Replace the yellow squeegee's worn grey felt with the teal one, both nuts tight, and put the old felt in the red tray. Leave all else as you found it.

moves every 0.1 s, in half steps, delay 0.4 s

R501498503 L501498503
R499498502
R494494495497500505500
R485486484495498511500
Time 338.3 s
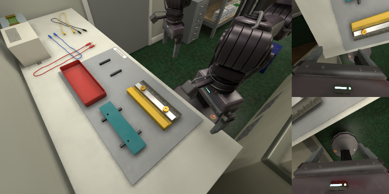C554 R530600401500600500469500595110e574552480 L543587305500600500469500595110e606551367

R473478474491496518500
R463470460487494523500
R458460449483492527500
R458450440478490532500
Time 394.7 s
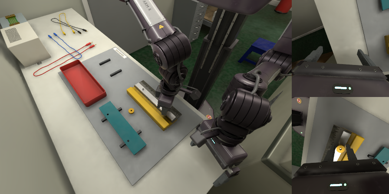C554 R521623330500600500444500417035e487528390 L544610276488596475472521594110e614579350

R501498503500522500500
R499498502
hold
hold
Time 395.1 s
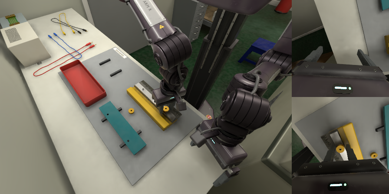C554 R522623330500600500404500472035e487530390 L544610276488596475472521594110e614579350

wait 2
R501498503500454500500
R501498503500410500500e502472487
R501498503500396500500
R501498503500392500500
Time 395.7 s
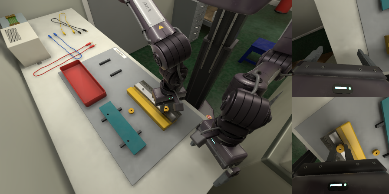C554 R521623330500600500404500474023e487530390 L544610276488596475472521594110e614579350

R501498503500392500500
R501498503500394500500e508466484
R501498503500392500500
R501498503500392500500
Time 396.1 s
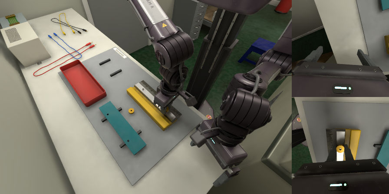C554 R521623330500600500448500415023e488524388 L544610276488596475472521594110e614579350

R501498503500394500500
R501498503500394500500
R501498503500394500500e518462482
R501498503500394500500
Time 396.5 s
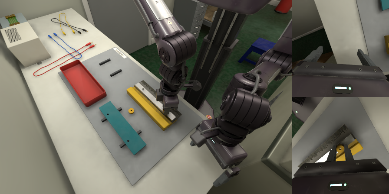C554 R521623330500600500527500404023e489516385 L544610276488596475472521594110e614579350

R501498503500392500500
R501498503500392500500e514480489
R501498503500394500500e508490493
R501498503500394500500e504496495
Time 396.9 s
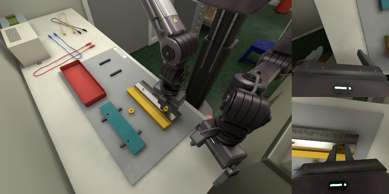C554 R521623330500600500589500454023e492508382 L544610276488596475472521594110e614579350

R501498503500394500500e502498496
R501498503500392500500e503506499
R501498503500394500500e503506499
R501498503500394500500e504500497
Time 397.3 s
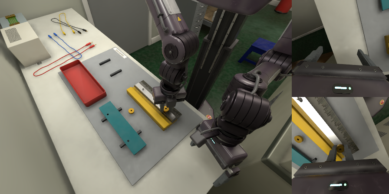C554 R521623330500600500594500533023e494505380 L544610276488596475472521594110e614579350

R501498503500392500500e499502497
R499498502500400500500e500506500
R499494502500438500500
R499490502
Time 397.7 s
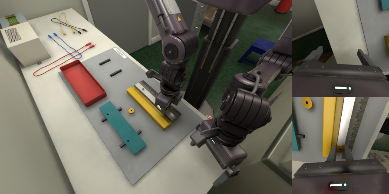C554 R521623330500600500540500592023e494505380 L544610276488596475472521594110e614579350

R501492503
hold
hold
hold
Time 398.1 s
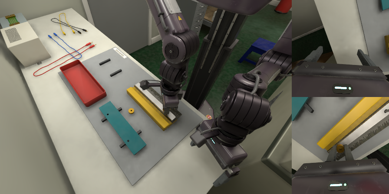C554 R521622330500600500493500600023e494504380 L544610276488596475472521594110e614579350

R499490502500522500500
R496482503500550500500
R487480500498578499500
R473484496498600499500
R458488491500608500500
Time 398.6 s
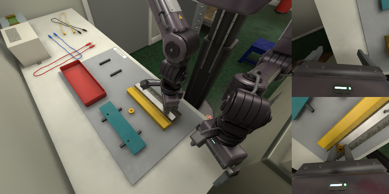C554 R522622330500600500495500600023e494504381 L544610276488596475472521594110e614579350

R448490489500608500500
R438494486500608500500
R431502483500608500500
R437516483500608500500
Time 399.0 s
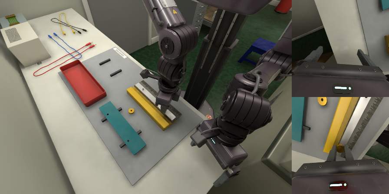C554 R517618329500600500556500583023e488508385 L544610276488596475472521594110e614579350

R448528489500608500500
R461532493499608502500 L501498503
R472534493499606502500
R484536497499586502500
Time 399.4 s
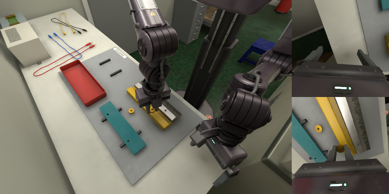C554 R503618324500600500599500513023e485516388 L544610276488596475472521594110e614579350

R491534500500560500500
R496528503500532500500
R498520504500510500513
R501508503
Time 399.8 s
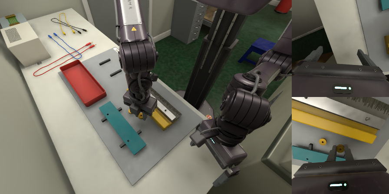C554 R495626322500600500578500438023e488526388 L544610276488596475472521594110e614579350

hold
R501500503
hold
hold
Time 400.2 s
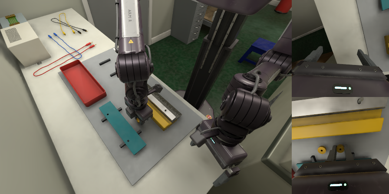C554 R494632322500600501563500423023e490529388 L544610276488596475472521594110e614579350

hold
hold
R501488503499522502500
R502476505500548500500
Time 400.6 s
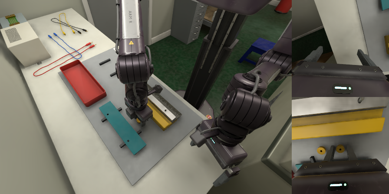C554 R494632322500600500564500423036e490529388 L544610276488596475472521594110e614579350

R506460512500572500500
R513448519500592500500
R527444542500600500500
R542450564500602500497e459508554
R552464578500602500497e464516556
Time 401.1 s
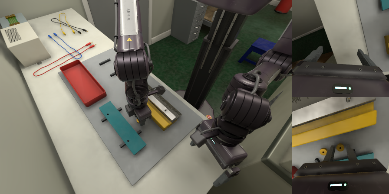C554 R495627322500600500535500406036e487529390 L544610276488596475472521594110e614579350

R554480581500598500500e476524551
R543492563501578498500e483508532
R528496540501554498500e488488512
R517500521503530499500e493484501
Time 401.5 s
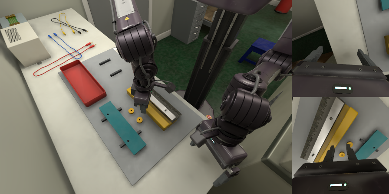C554 R503616334500600499459499409036e478531402 L544609276488596475472521594110e614579350

R508500511503514499500e497486496
Re499492497
hold
hold
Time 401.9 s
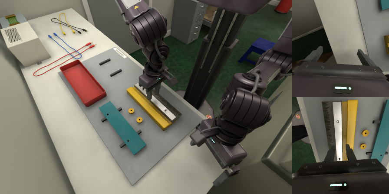C554 R509615344500600500424500435033e475531406 L544609276489596475472521594110e614579350

hold
R502510501
R502522501e503498495
R501532503e502492492
R501534503497500501500e502492490
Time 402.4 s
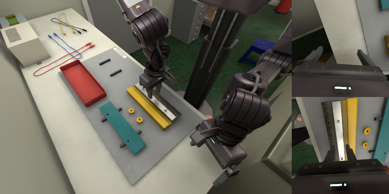C554 R509615345500600500423500436033e475530406 L544610276488596475472521594110e614579350

R501532503e505498489
R501526503e505498489
R502514501
hold
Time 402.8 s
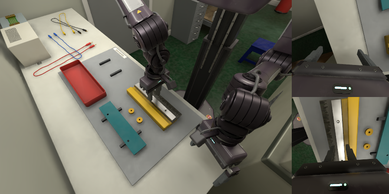C554 R509621345500600500423500436033e475529405 L544610276489596475472521594110e614579350

hold
R501498503500500500467
hold
hold
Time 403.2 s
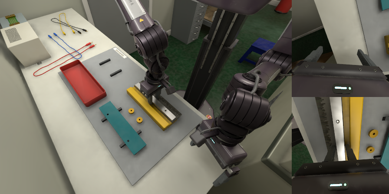C554 R510626344500600500423500436033e476529404 L544610276488596475472521594110e614579350

hold
hold
hold
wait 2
R501490503
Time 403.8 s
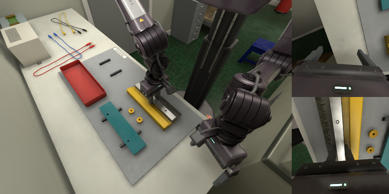C554 R510626344500600500423500436024e476529404 L544610276488596475472521594110e614579350

R501482503
R499470502
R505464504e494470495
R527466522e494468495
R551474542e495472496
R566500556e501486494
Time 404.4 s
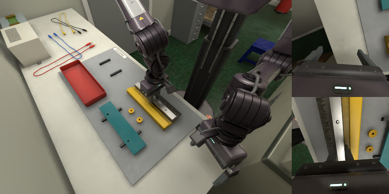C554 R510623345500600500423500436023e475527404 L544610276489596475472521594110e614579350

R568526557e508512493
R547548540e512530494
R523558517
R508550506
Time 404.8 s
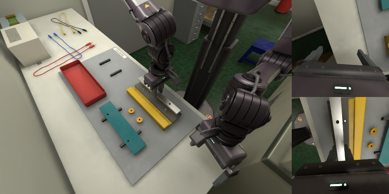C554 R517618351500600499423499436023e474521403 L544610276489596475472521594110e614579350

R503536504500500500511
R501516503
hold
hold
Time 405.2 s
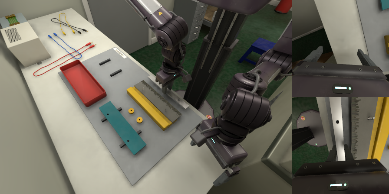C554 R526629358500600500423500436023e476528402 L544610276488596475472521594110e614579350

hold
hold
hold
R499486502
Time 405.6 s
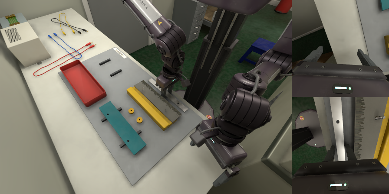C554 R526632358500600500423500436034e477529402 L544609276488596475472521594110e614579350

R500468500500500500503
R496448498
R488434492500500500523
R463440471
R442458455500500500530e492464498
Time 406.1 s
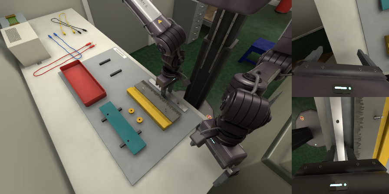C554 R525629358500600500423500436034e476528402 L544610276488596475472521594110e614579350

R446480459
R465496472500498500509
R483502485
R494500495
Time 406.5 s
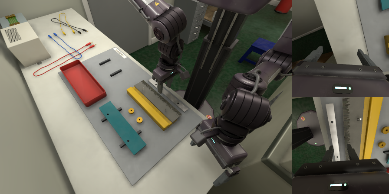C554 R518617352500600500423500436057e474520403 L544610276488596475472521594110e614579350

hold
hold
hold
R501510503500502500500
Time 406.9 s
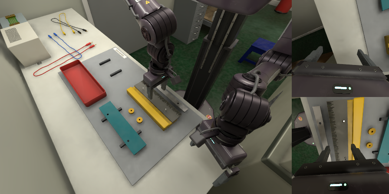C554 R513616347500600500423500436066e474519403 L544610276488596475472521594110e614579350

R501522503
R499532502
R500538500
R501536503
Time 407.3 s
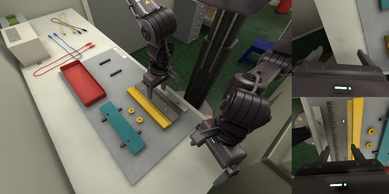C554 R513617347500600500423500436066e474519402 L544610276489596475472521594110e614579350

R501530503
R501516503
R502504501
hold
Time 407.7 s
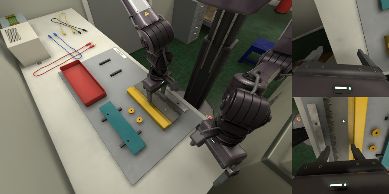C554 R512625347500600500423500436066e475524402 L544610276488596475472521594110e614579350

R501498503500500500488
R501498503
hold
hold
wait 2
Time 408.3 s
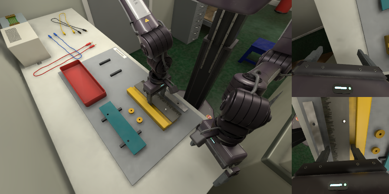C554 R512628347500600500423500436066e476525402 L544610276488596475472521594110e614579350

hold
R502498501500500500497
hold
hold
hold
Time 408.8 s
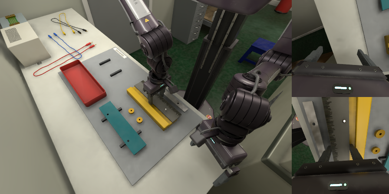C554 R512628347500600500423500436056e476525402 L544610276488596475472521594110e614579350

hold
R501490503
R501478503
R499464502
R496456505e492474503
R480448508e485468513
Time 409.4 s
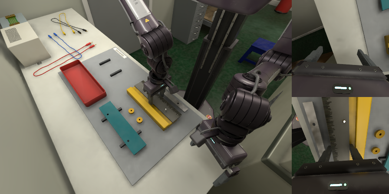C554 R513627347500600500423500436056e476525402 L544610276488596475472521594110e614579350

R460448514e479468525
R433460519e471468542
R413476525
R402488529
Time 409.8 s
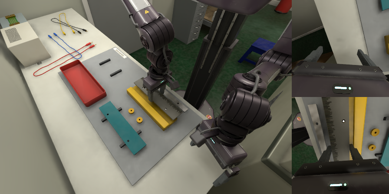C554 R512619347500600500423500436056e473519404 L544609276488596475472521594110e614579350

R398492529
R395496530
R395498530
R395500530e492486531
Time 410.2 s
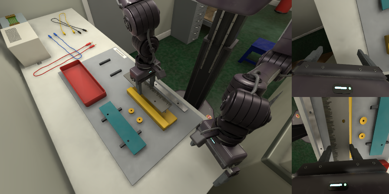C554 R495612351500600500423500436056e467514414 L544610276488596475472521594110e614580349

R396500528
R404504525
R417510525
R446514516499500502500
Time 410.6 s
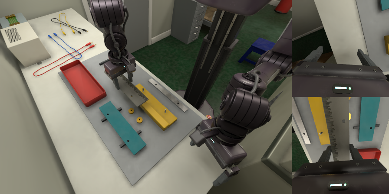C554 R472611357500600500423501436056e463511425 L544609276489596475472521594110e614579350

R474516508
R492512503
R499506502
hold
